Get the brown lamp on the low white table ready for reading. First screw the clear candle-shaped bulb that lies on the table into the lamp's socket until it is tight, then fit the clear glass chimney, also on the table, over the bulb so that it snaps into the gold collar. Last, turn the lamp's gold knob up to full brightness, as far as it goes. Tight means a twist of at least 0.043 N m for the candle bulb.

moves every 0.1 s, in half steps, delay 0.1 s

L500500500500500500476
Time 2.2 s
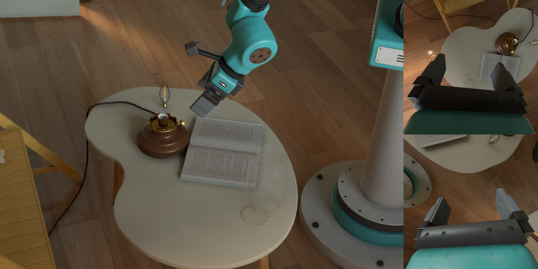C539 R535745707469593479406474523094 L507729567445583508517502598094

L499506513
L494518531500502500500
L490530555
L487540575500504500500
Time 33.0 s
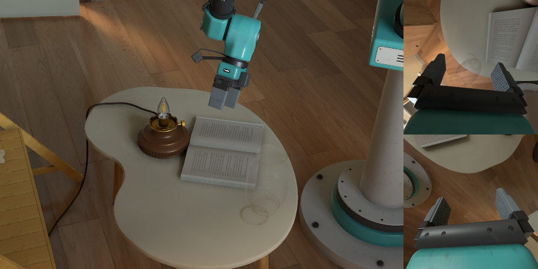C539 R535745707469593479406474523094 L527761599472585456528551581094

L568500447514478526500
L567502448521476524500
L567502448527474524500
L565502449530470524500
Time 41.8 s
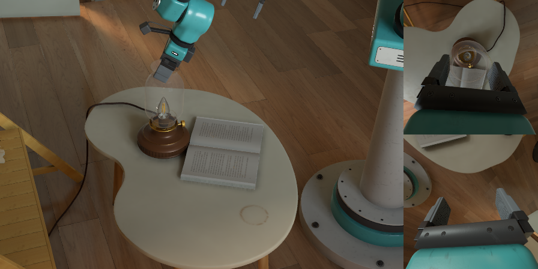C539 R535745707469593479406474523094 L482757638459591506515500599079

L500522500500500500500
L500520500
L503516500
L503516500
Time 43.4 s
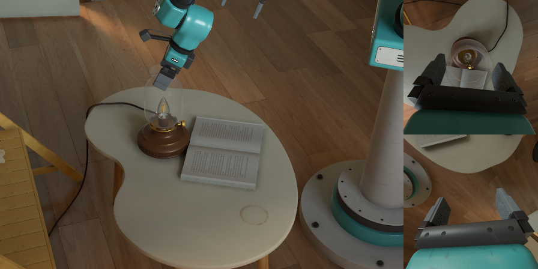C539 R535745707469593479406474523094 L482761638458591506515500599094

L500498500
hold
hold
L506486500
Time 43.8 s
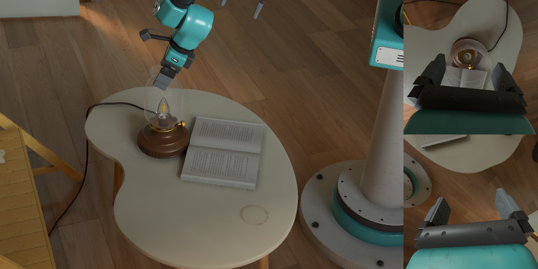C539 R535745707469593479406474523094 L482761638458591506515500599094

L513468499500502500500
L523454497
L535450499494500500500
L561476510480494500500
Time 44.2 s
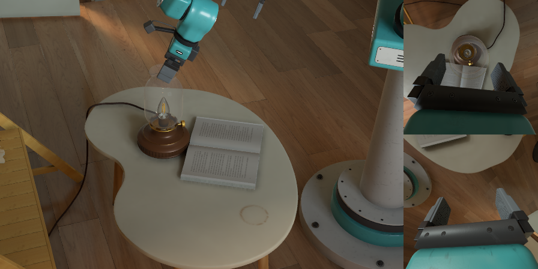C539 R535745707469593479406474523094 L487752638458591505516502599094

L581506519469490500500
L556512514476492501500
hold
hold
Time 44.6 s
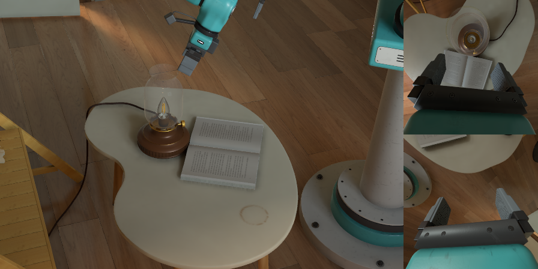C539 R535745707469593479406474523094 L498753641458590489510517598094

hold
hold
L540522512483498508460
L576546523472496520460
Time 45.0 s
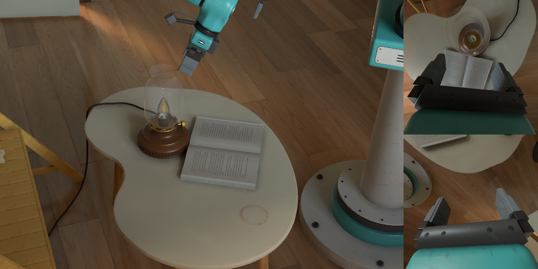C539 R535745707469593479406474523094 L502755641457589484509522597088

L572566527474494531460
L549582519483492539460
R500500500 L521596510495490549460
L494602503508488557464
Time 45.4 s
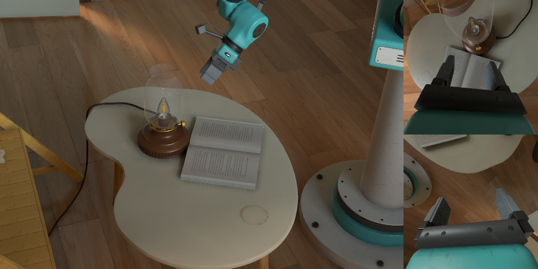C539 R535745707469593479406474523094 L512772645435570470495535594052

L483598500521486561500
L482588498528486562500
L483572497528490554500
L489560497528494545500
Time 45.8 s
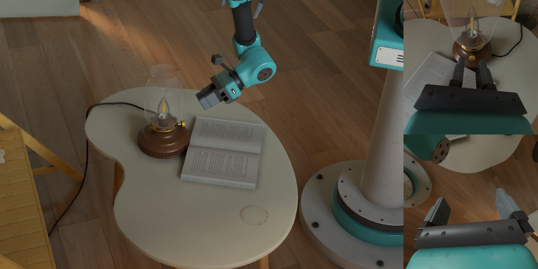C539 R535745707469593479406474523094 L508791645414542472475512596025

L493542499522496534500
L496526499514498523500
L497514500507500513500
L499506499504500504500
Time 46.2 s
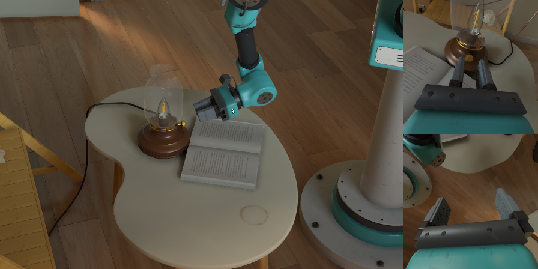C539 R535745707469593479406474523094 L506797644407528474472495596025

L500502500501500501500
hold
hold
hold
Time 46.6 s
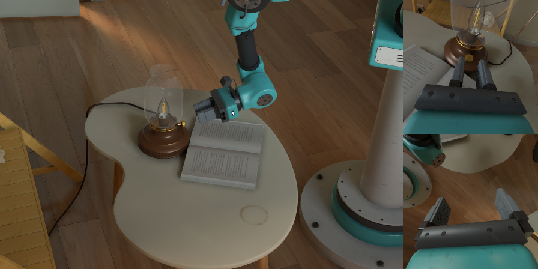C539 R535745707469593479406474523094 L506797644407528474472495596025

hold
L483508494503498500500
L469516489507498501500
L466518488507498501500
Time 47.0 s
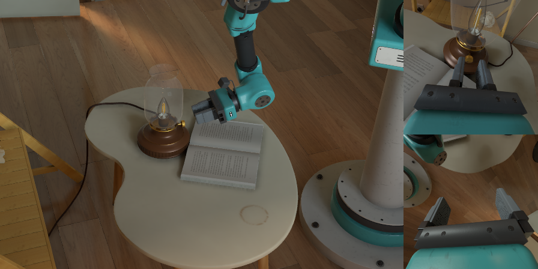C539 R535745707469593479406474523094 L503799643407528474471492595025

L468518490504498501500
L470512493
L476508493
L486504497
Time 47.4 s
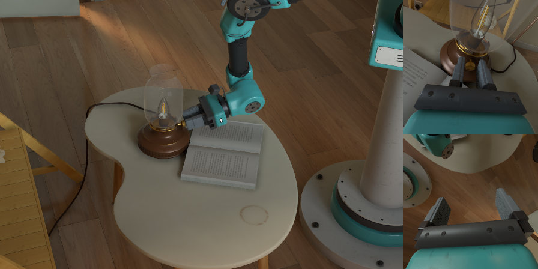C539 R535745707469593479406474523094 L497802641407527474470490595025

L494502497
hold
hold
hold
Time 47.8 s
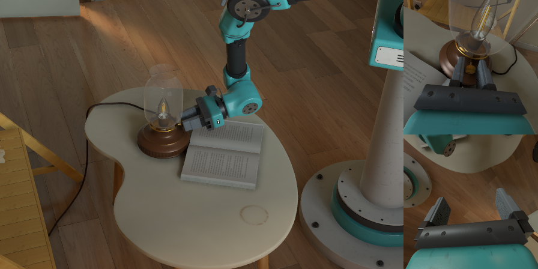C539 R535745707469593479406474523094 L496802641408528474470490595025

L499500501501500501490
L497500500499500499500
L497500500483500494500
L497500500468500490500
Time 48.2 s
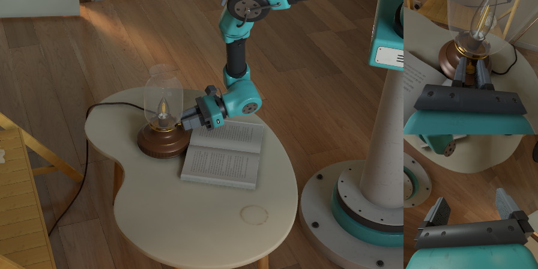C539 R535745707469593479406474523094 L496802641408528473470495595020

L497500503456500487500
L497500503448500487500
L497502503444500486500
L497502503444500483500
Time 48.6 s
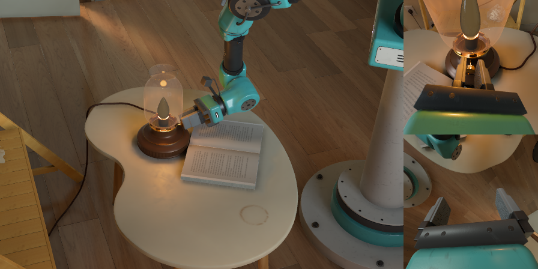C539 R535745707469593479406474523094 L495803642411525461473539588020

L499502504444500483500
L499502504445500484500
L497502503452500486500
L497502503460500488500
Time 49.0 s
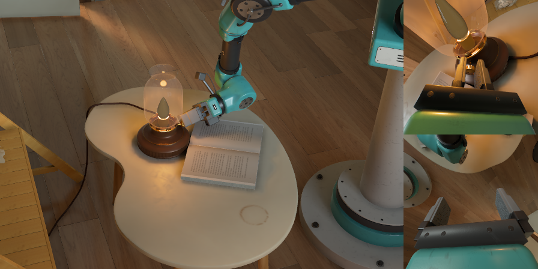C539 R535745707469593479406474523094 L495803642414520453479570569020

L499502501477500494500
hold
hold
L500500500500500500510
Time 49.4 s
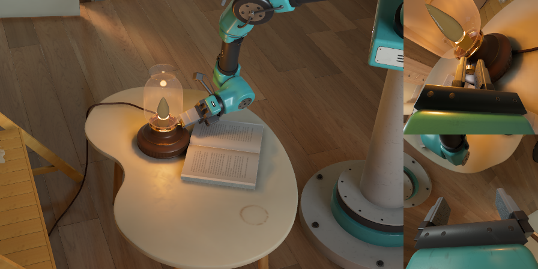C539 R535745707469593479406474523094 L495803642415518451481577561020

L500500500500500500506
hold
hold
L500502500504500501500
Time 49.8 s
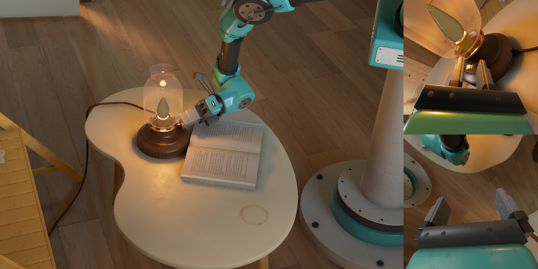C539 R535745707469593479406474523094 L495803642415518451481577561025

L500500500523502506500
L500500497542502512500
L500498497559500517500
L501498496568500520500
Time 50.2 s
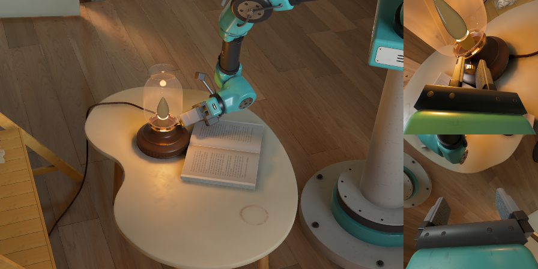C539 R535745707469593479406474523094 L495803642412524459474548584026

L501498496571500520500
L501498496571500520500
L500498494564500519500
L501500496552500516500
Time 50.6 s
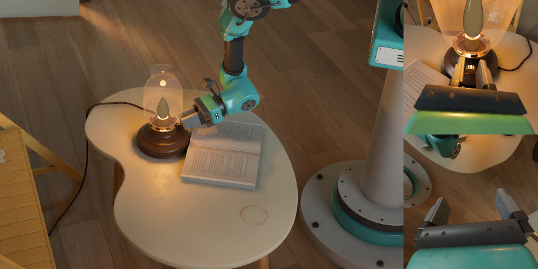C539 R535745707469593479406474523094 L496803641408528471470499595026

L501500499531500509500
hold
hold
L500500500500500500490
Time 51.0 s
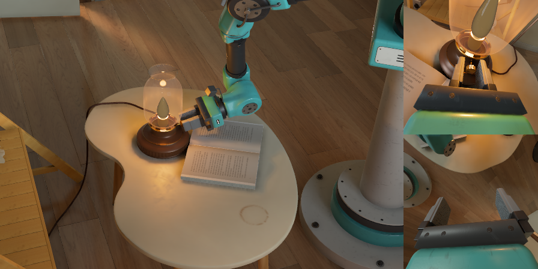C539 R535745707469593479406474523094 L496802641408528474470490595026

hold
hold
hold
L499500499497500500495
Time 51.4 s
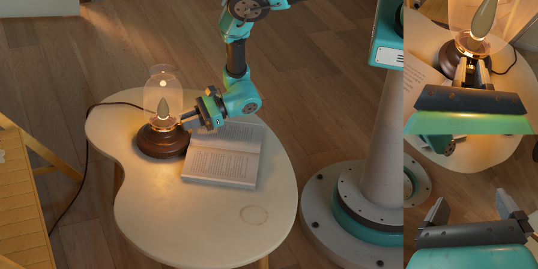C539 R535745707469593479406474523094 L496802641408528474470490595020

L500500500483500494500
L499500501466500491500
L497500503455500488500
L499500504448500484500
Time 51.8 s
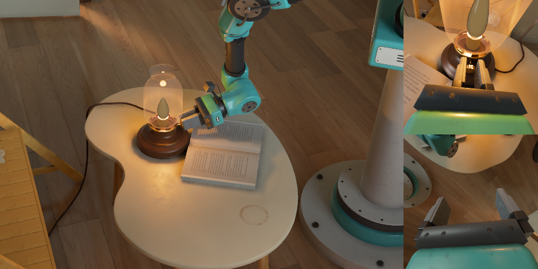C539 R535745707469593479406474523094 L495802641410527466470518594020

L499502504445500484500
L499502504445500484500
L499502504444500483500
L499502504446500483500
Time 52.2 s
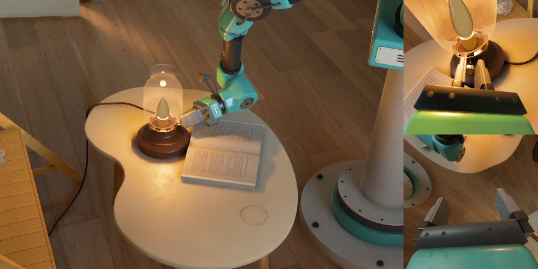C539 R535745707469593479406474523094 L495803642413523457475554580020

L499502504453500487500
L500502503460502488500
L499502501479502493500
L499500501493500499500
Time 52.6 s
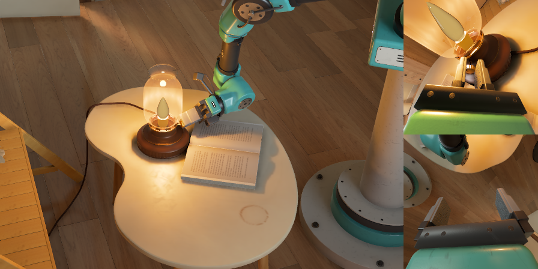C539 R535745707469593479406474523094 L495803642415518451481577561020

hold
L500500500
hold
L500500500500500500510
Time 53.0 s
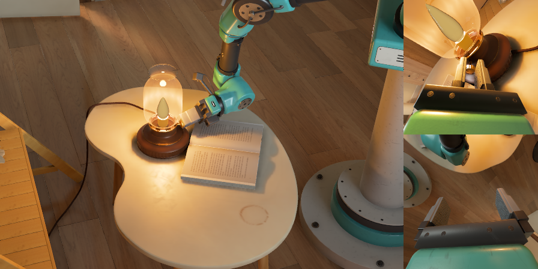C539 R535745707469593479406474523094 L495803642415518451481577561020

L500500500500500500506
hold
hold
L500500500508500503500
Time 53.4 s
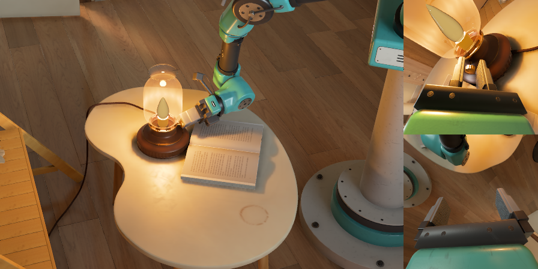C539 R535745707469593479406474523094 L495803642415518451481577561025

L499500499528500509500
L500498497549502513500
L501498496562502517500
L501498496569500519500
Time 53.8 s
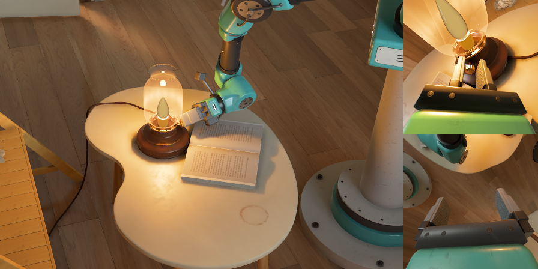C539 R535745707469593479406474523094 L495803642412524458474551582026

L501500496571500520500
L501498496568500520500
L501500496561500519500
L501500496547500513500
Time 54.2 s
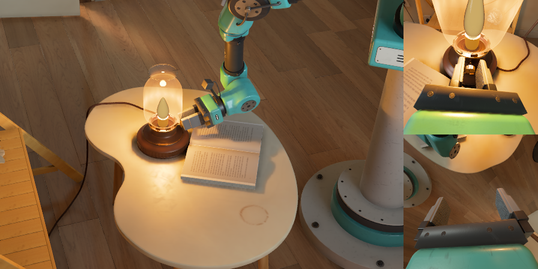C539 R535745707469593479406474523094 L495803641408527471470500595026

L501500499523500506500
hold
hold
L500500500500500500490
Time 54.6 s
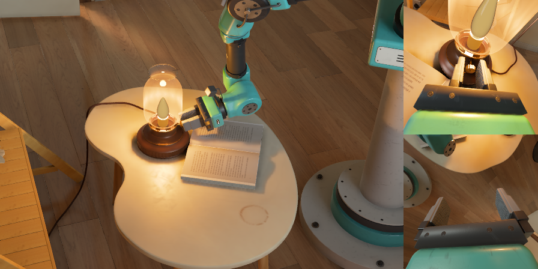C539 R535745707469593479406474523094 L496803641407528474470490595026

hold
hold
hold
hold
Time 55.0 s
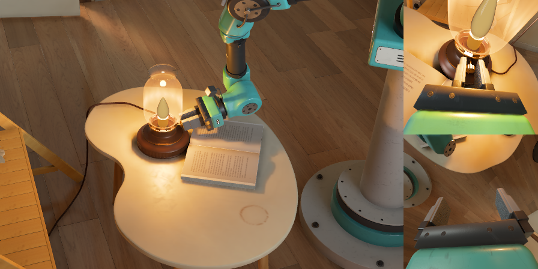C539 R535745707469593479406474523094 L496803641407528474470489595020

L500500500486500497495
L499500501469500491500
L497500503456500487500
L499500504449500486500
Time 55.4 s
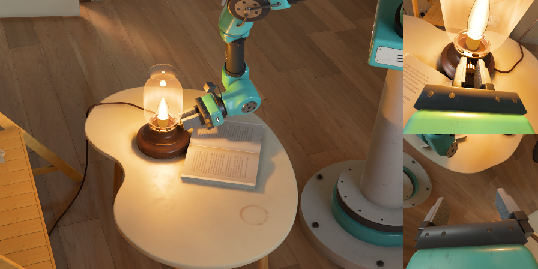C539 R535745707469593479406474523094 L495803641410527467470516594020

L499500504445500484500
L499500504445500484500
L499502504445500484500
L499502504446500486500
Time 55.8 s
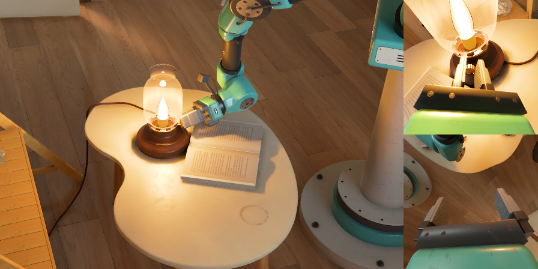C539 R535745707469593479406474523094 L495803642413524457474553581020

L499502504452500486500
L499502501459500487500
L499502501475502491500
hold
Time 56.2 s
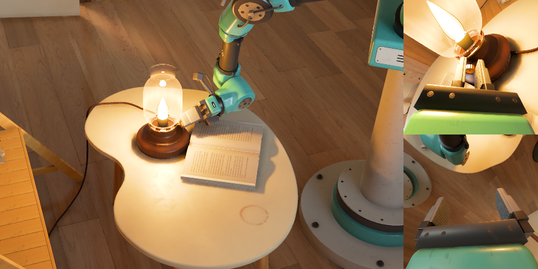C539 R535745707469593479406474523094 L495803642415518451481576562020

hold
L500500500500500500510
L500500500500500500506
hold
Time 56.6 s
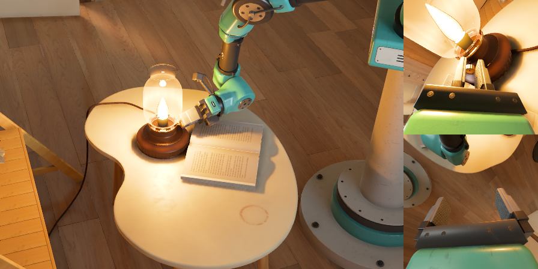C539 R535745707469593479406474523094 L495803642415518451481577561020

hold
hold
hold
hold
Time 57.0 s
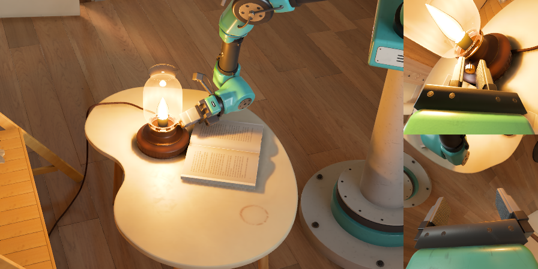C539 R535745707469593479406474523094 L495803642415518451481577561026

L500500500518500504500
L499498499540500512500
L500498497555500516500
L501498496566502519500
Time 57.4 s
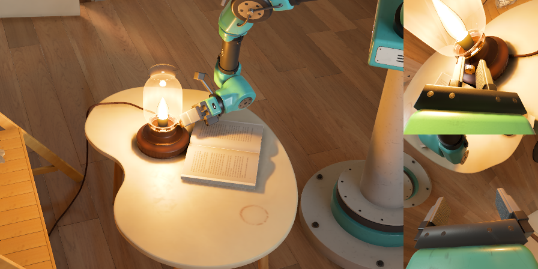C539 R535745707469593479406474523094 L495803642413523456475557579026

L501498496571502520500
L501500496571500520500
L501498496565500520500
L503500494555500516500
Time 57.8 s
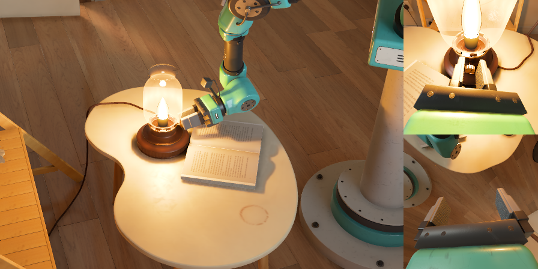C539 R535745707469593479406474523094 L496803641408528472470500596026

L500500497534500509500
L500500500513500504500
L500500500
hold
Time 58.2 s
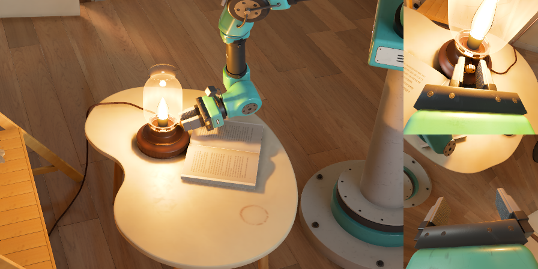C539 R535745707469593479406474523094 L496803641407528474470489595026

hold
L500500500500500500490
hold
L499500499
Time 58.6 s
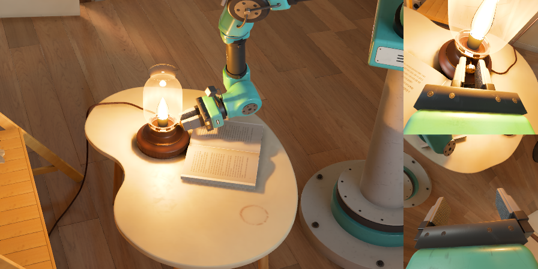C539 R535745707469593479406474523094 L496803641407528474471489595020

hold
L497500500499500499500
L497500500484500496495
L499500501469500491500
